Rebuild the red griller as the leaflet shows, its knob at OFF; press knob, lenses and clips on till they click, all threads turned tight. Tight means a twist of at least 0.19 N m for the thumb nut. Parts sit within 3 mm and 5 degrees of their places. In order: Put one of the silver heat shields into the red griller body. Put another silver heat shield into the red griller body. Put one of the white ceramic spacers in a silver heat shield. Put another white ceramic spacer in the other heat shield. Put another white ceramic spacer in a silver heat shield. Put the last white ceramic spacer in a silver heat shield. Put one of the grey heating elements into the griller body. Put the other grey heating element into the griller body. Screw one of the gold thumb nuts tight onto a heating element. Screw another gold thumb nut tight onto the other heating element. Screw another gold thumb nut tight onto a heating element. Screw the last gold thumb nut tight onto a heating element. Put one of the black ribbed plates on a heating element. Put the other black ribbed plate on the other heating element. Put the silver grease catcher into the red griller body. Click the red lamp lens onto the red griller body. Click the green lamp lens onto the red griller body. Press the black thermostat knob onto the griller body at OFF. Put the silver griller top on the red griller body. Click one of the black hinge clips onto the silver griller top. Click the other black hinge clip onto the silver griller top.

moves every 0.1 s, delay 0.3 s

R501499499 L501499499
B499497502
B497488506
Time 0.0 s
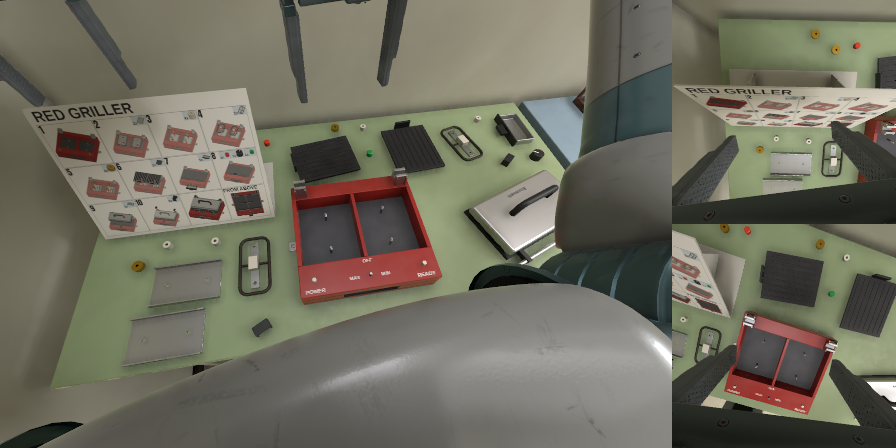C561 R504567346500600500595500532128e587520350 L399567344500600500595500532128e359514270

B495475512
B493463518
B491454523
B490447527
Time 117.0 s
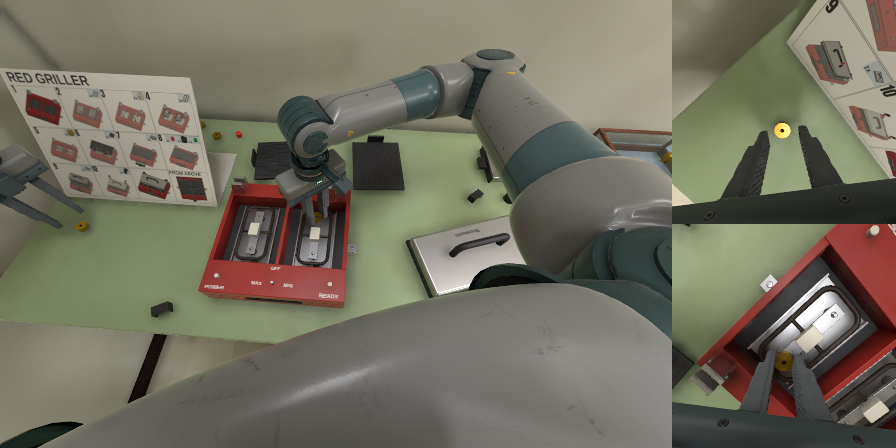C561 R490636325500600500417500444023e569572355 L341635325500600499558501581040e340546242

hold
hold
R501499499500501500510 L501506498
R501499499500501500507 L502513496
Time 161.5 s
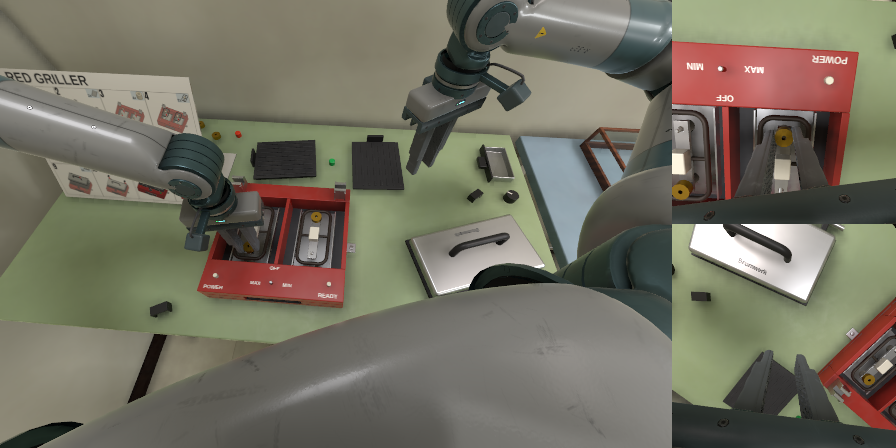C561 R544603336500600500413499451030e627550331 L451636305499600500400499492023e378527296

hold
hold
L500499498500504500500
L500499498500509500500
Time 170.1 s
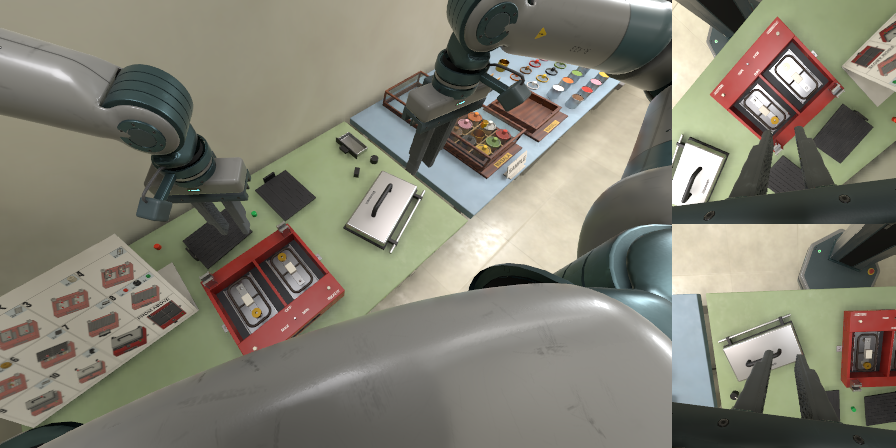C561 R544603336500600500413500451030e628550331 L452614305500600500400500496030e377510289

hold
hold
hold
hold
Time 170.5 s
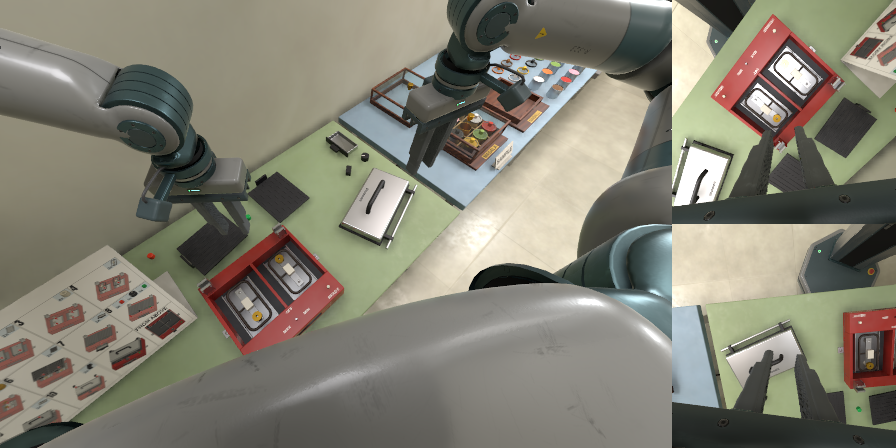C561 R544603336500600500413500451030e628550331 L452614305500600500400500496030e377510289

hold
L490500502500493500500
L480501507500485500500
L463510515500473500500
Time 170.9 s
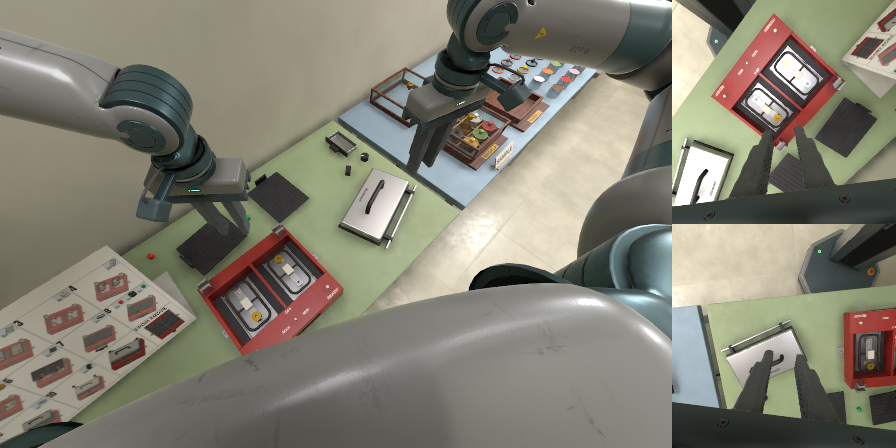C561 R544603336499600500413499451030e627550331 L451614305500600500400500496030e376510288

L449520521500463500500
L439529524500456500500e466524474
L436532526501453500503e470524475
L436533525501453500500e473524476
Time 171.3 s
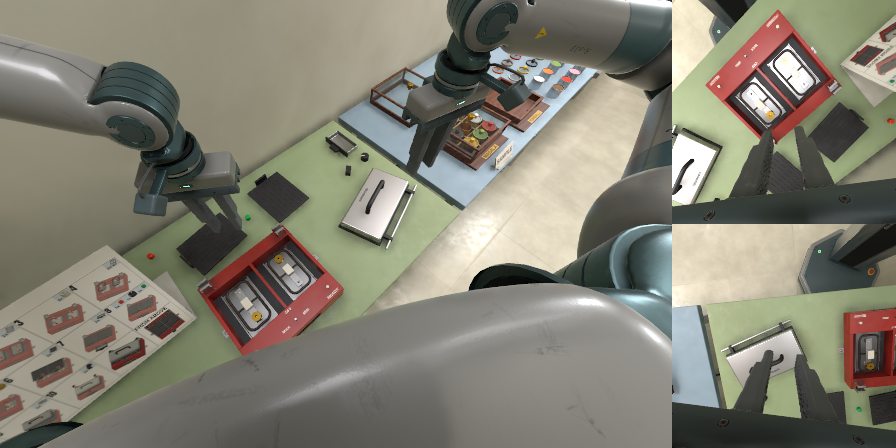C561 R544603336499600500413499451030e627550331 L445615308500600500402500479030e371512285

L437533524501453500500e474530477
L438532521501453501500e476532478
L437533518500453501500e478536479
L437533513500453501500
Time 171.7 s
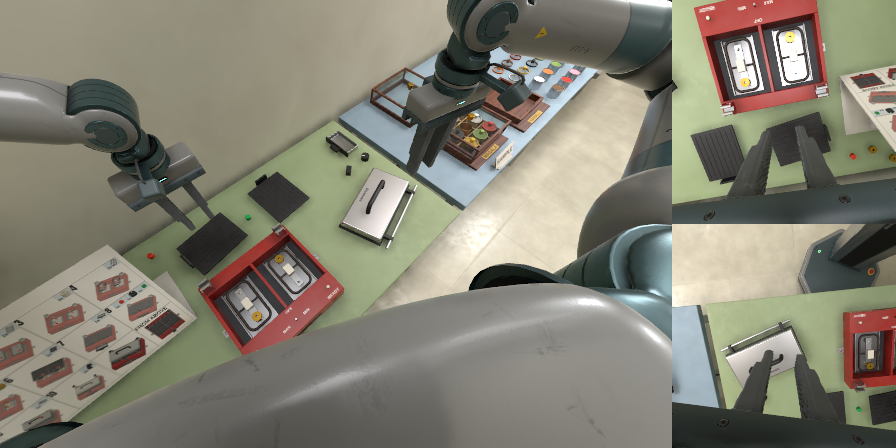C561 R544603336500600500413499451030e628550331 L423626318500600500429500429033e360521275

L436533509501453500500
L437533503501453501503e482535474
L437533499501453501500
L437533493500453501500
